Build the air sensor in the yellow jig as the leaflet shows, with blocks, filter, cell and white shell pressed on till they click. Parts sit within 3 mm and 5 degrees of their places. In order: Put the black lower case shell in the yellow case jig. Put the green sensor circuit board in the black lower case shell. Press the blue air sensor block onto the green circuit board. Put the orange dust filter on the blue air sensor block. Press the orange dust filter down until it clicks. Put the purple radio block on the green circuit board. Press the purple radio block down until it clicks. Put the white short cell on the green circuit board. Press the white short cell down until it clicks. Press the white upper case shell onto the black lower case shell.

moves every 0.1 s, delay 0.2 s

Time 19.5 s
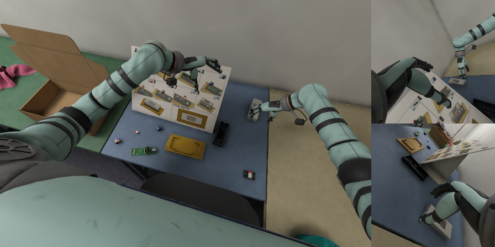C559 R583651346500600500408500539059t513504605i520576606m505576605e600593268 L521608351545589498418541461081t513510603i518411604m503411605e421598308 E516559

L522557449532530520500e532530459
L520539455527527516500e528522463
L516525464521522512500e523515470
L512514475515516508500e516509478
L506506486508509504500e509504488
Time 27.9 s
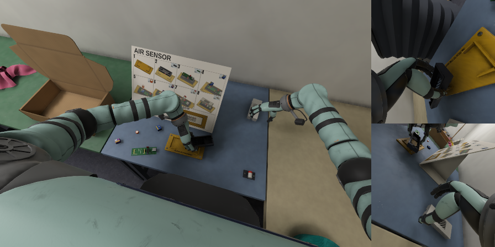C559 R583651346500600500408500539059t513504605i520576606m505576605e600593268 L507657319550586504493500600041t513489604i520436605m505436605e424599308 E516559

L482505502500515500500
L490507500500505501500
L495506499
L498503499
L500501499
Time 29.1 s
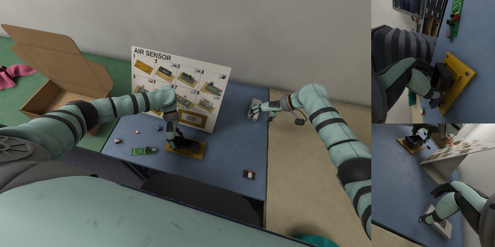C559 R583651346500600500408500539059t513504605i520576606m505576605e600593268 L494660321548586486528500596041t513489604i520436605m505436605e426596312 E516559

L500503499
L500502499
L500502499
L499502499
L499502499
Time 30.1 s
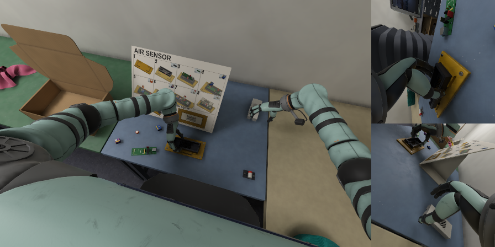C559 R583651346500600500408500539059t513504605i520576606m505576605e600593269 L494664321550586487528499596041t513489604i520436605m505436605e427598311 E516559

hold
L500500499t501490499i500505499m500505499
Lt500497500i500502500m500502500
Lt500501500i500499500m500499500
Lt500501500i500499500m500499500
Lt500502500i500498500m500498500
Lt500502500i500498500m500498500
Lt500505500i500493500m500494500
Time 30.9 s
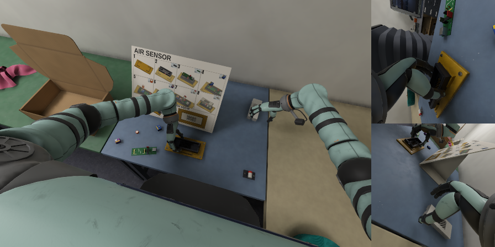C559 R583651346500600500408500539059t513504605i520576606m505576605e600593269 L494665322550586487528499596044t512491604i520434605m505434605e427598310 E516559

Lt500503500i500492500m500494500
Li500492500
Li501495500
L500498499i501497500
L500494499
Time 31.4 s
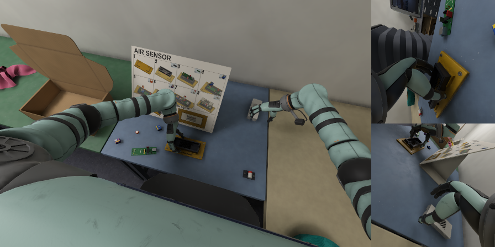C559 R583651346500600500408500539059t513504605i520576606m505576605e600593268 L494665321550586487528499596055t512494604i519425605m505428605e427598310 E516559

L499490499i500501500
L499485499i500503500
L500481499
L500479499
L500480499
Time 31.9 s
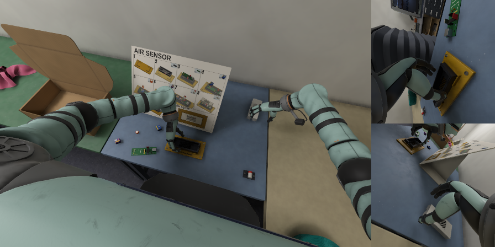C559 R583651346500600500408500539059t513504605i520576606m505576605e600593268 L494660321550586487528499596056t512495604i520426605m505427605e425596311 E516559

L499485499
L499490500
L500495500
hold
hold
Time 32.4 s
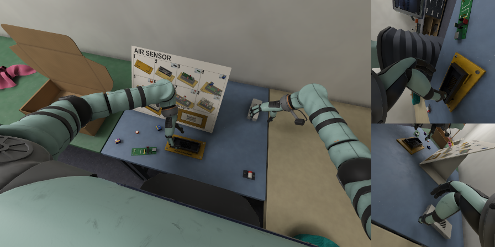C559 R583651346500600500408500539059t513504605i520576606m505576605e600593268 L494652322550586487528498596055t512495604i520426605m505427605e422592313 E516559

hold
L489495496501496506500t500494500i500506500m500506500
L477491493502491513500t500488500i500512500m500511500
L466489491501487520500t500488500i500512500m500512500
L459489491500484524500t500498500i500501500m500501500
L457491491499483526500t501494499i499502499m500502499
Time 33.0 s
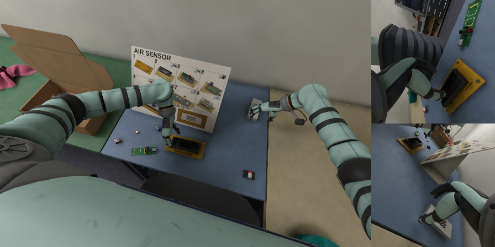C559 R583651346500600500408500539059t513504605i520576606m505576605e600593268 L489651320542590492521499598045t512490604i520432605m505433605e417590313 E516559

L460494491498484525500t500498500i500504500m500503500
L471502493498490517500t500497500
L484510496499496508500t500498500i500501500m500501500
L494511498t501492499i499503499m500503499
L499507498t501500500i500501500m500501500
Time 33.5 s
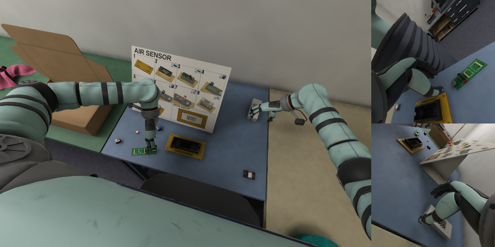C559 R583651346500600500408500539059t513504605i520576606m505576605e600593269 L468648317503600497493503600029t513482604i520440605m505440605e407579314 E516559

L500503498t500497500i500503500m500502500
Lt499503501i500499501m500499501
hold
hold
hold
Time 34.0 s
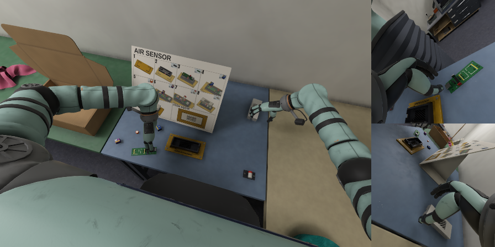C559 R583651346500600500408500539059t513504605i520576606m505576605e600593268 L466652316501600497492503600026t513480605i520441606m505441605e407581313 E516559

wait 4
L501507498500499500500
L501516498
L500522498
L500524498
L500519498
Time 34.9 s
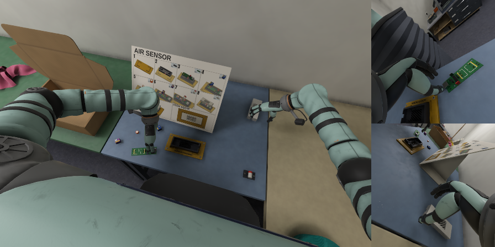C559 R583651346500600500408500539059t513504605i520576606m505576605e600593269 L466658316500600496491504600027t513481605i520441606m505441605e408583312 E516559

L500511498
L500506498
L500503499
hold
hold
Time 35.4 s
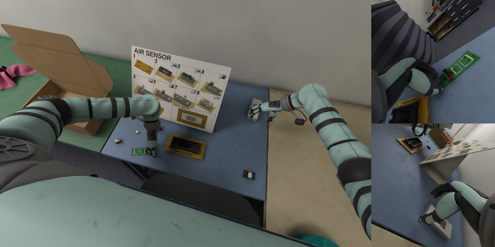C559 R583651346500600500408500539059t513504605i520576606m505576605e600593268 L466666315501600496491504600027t513481605i520441606m505441605e411589310 E516559

hold
Lt500494500i500506500m500505500
hold
Lt500494500i500507500m500506500
Lt500494500i500507500m500506500
Lt500495500i500507500m500506500
Lt500494500m500506500
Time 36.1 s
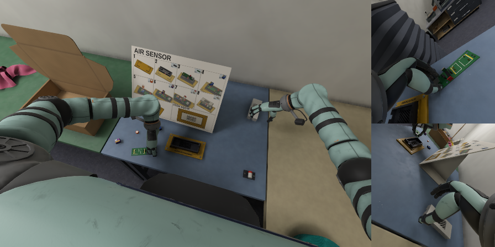C559 R583651346500600500408500539059t513504605i520576606m505576605e600593268 L466666315501600496491504600016t513475605i520447606m505446606e411589310 E516559

Lt500496499i500504499m500502499
L500499499t501490497i499505498m500503498
Lt502485495i499507497m499505497
Lt502484494i498508497m499506497
hold
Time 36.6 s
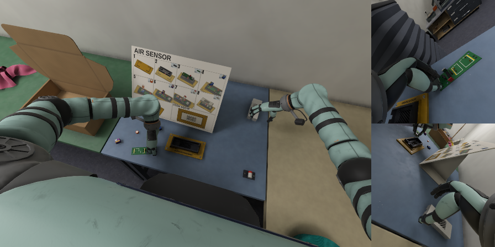C559 R583651346500600500408500539059t513504605i520576606m505576605e600593269 L466666315501600497491504600010t512473605i520451606m506450606e411589310 E516559

hold
L500492499
L502484499
L511478499500502501500
L522476500500504501500
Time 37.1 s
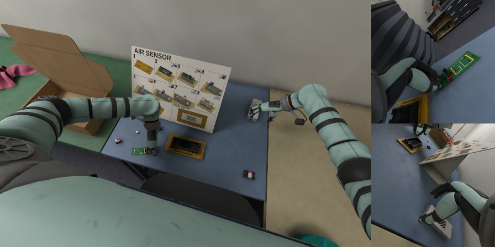C559 R583651346500600500408500539059t513504605i520576606m505576605e600593268 L466665315501600497491504600009t513472605i520451606m505450605e411588310 E516559

L535482500500507501500
L545490500499509501500
L548494501500509501500
L547495500500509501500
L547495500500509500500
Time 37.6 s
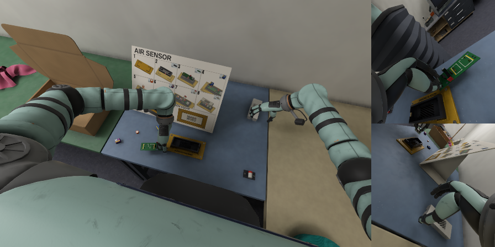C559 R583651346500600500408500539059t513504605i520576606m505576605e600593269 L481656316499600496501504600009t513472605i520451606m505450605e422586318 E516559

L545496500501509500500
L538497500501508500500
L530499499501507500500
L520501499501504500500
L511503500
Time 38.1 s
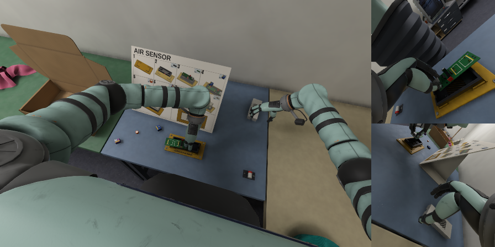C559 R583651346500600500408500539059t513504605i520576606m505576605e600593268 L505654316496600497518504598009t513472605i520451606m505450605e449587321 E516559

L503504500500500500500
L500503499
hold
hold
hold
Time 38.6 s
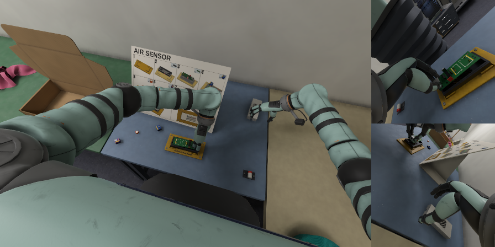C559 R583651346500600500408500539059t513504605i520576606m505576605e600593268 L512657316495600497522504598009t513472605i520451606m505450605e458588320 E516559

hold
Lt501486495
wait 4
L498499499
hold
hold
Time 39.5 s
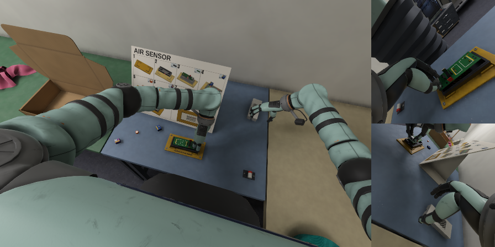C559 R583651346500600500408500539059t513504605i520576606m505576605e600593268 L512657316496600497522504598009t512472604i520451606m505450605e458588320 E516559

hold
L498499500499501498500
L496500501498502495500
L496501501498501495500
L498502500
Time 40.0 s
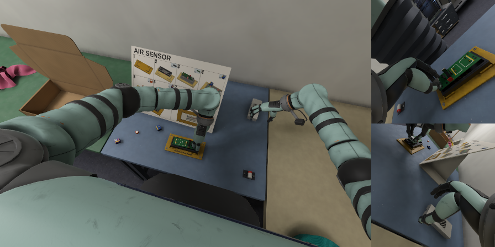C559 R583651346500600500408500539059t513504605i520576606m505576605e600593268 L511657317498600496523505597009t512472604i520451606m505450605e457588320 E516559

L498503499
L498502499
L499502499
L500502499
L499502499
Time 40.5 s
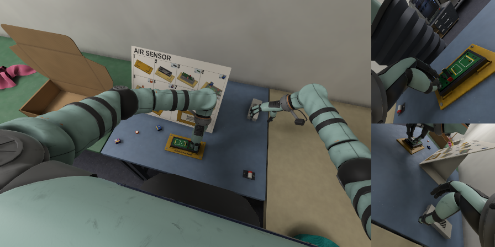C559 R583651346500600500408500539059t513504605i520576606m505576605e600593268 L510659317501600494523505597009t512472604i520451606m505450605e455590319 E516559

L499502499
L499501499
L499501500
hold
hold
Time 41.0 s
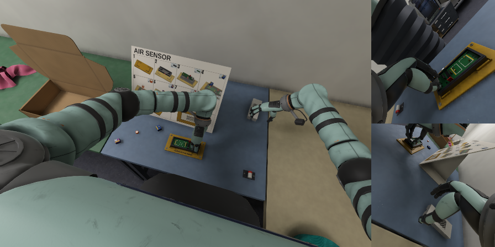C559 R583651346500600500408500539059t513504605i520576606m505576605e600593268 L511661317501600494523505597009t512472604i520451606m505450605e456591318 E516559

Lt501489497i499507497m500504498
Lt500496499i500502499m500502499
Lt500501500i500499500m500499500
Lt500501500i500498500
Lt500501500i500498500m500498500
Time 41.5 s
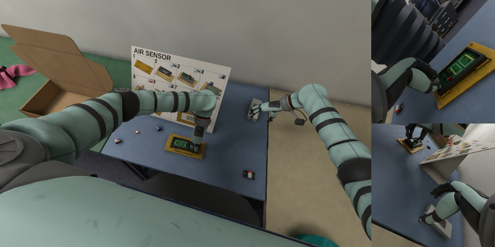C559 R583651346500600500408500539059t513504605i520576606m505576605e600593268 L511661317501600494523505597010t512473605i520450606m505450605e456591318 E516559

Lt500502499i500497500m500497500
Lt500503499i500497500m500495500
L499499499t500504500
Lm500496500
L499496499m500498501
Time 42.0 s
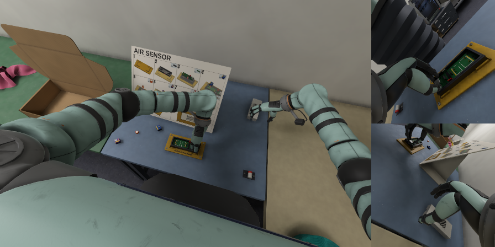C559 R583651346500600500408500539059t513504605i520576606m505576605e600593268 L511661317501600494523505597016t512475604i520447606m505446605e456591318 E516559

L499493499m500501500
L499489499i500499500m500502500
L500485499499501500500t501499500i500498500
L499484499i500499500
L499486499500500500500t501498500
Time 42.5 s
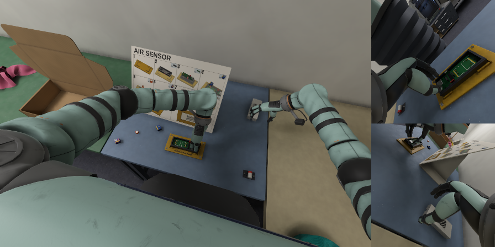C559 R583651346500600500408500539059t513504605i520576606m505576605e600593268 L510658317501600495524505597020t512478604i520446606m505445605e455589319 E516559

L499489499
L499492499
hold
Lm501500500
hold
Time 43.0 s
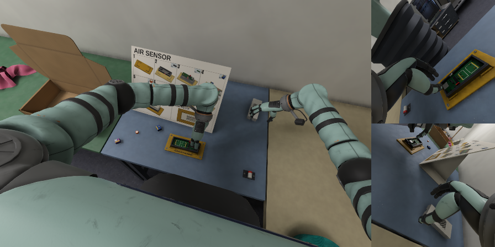C559 R583651346500600500408500539059t513504605i520576606m505576605e600593268 L511652317501600494524505597018t513476604i520445606m505445605e454586321 E516559

hold
L500499499500499500500
L502498496500496499500
L507498492501491498500e494512493
L511497491502484498500e490521486
L513494491502475497500e485527481
L512490497502466497500e479531475
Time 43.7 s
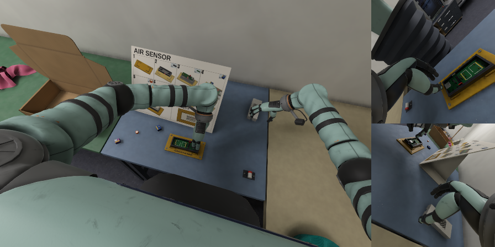C559 R583651346500600500408500539059t513504605i520576606m505576605e600593268 L512652315503600495517505598018t513476604i520445606m506445605e452589320 E516559

L506487507501457497500e476534469
L496486519500449498500e472534462
L481486530499443500500e471532457
L463489538497439501500e470529453
L446492542496437502500e470524451
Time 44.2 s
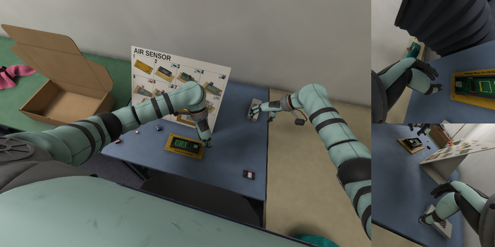C559 R583652346500600500408500539059t513504605i520576606m505576605e600593268 L517647318508600501448503585018t513476604i520445606m506445605e440606305 E516559

L434495539497439502500e473518452
L428496532497444503500e476513455
L430497523498453503500e481509462
L442497514499464503500e486505470
L460497507500476502500e491502480
